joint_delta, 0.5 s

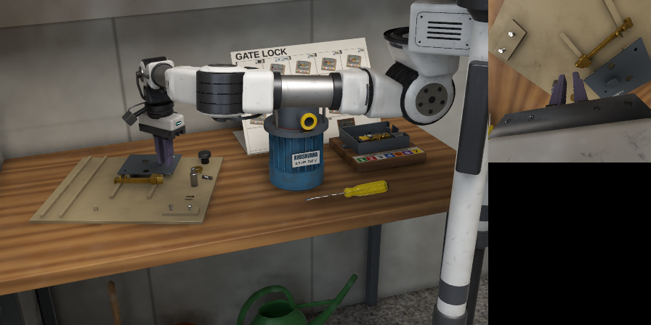R joints -41 96 99 81 83 81 58, 837 9 87, 1 -1 -100, 99 -12 1, 14. Torso joints 666. Base. Camera 10 1050 663, 46 -79 -41, -88 -48 -5

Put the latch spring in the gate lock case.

R496498485611520504924500
